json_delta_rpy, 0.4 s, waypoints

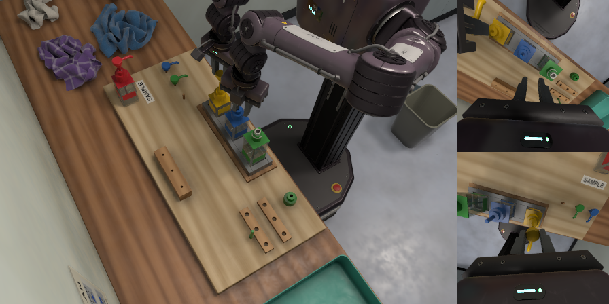R 378 -95 234, 1 0 -100, 35 -94 1, 28. L 401 54 262, 1 -1 -100, -50 87 -1, 22. Base. Camera 770 558 1168, -26 -40 -88, -86 50 3

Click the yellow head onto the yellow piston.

{"right": {"position": {"x": -1.5, "y": 1.6, "z": -8.6}, "rotation": {"roll": 0.1, "pitch": 0.2, "yaw": 0.1}, "grip": 0.16}, "left": {"position": {"x": 30.3, "y": 74.6, "z": -38.7}, "rotation": {"roll": 0.4, "pitch": 0.5, "yaw": 17.5}}, "base": {"forward": -0.1, "left": 0.1, "turn_left": 0.0}}
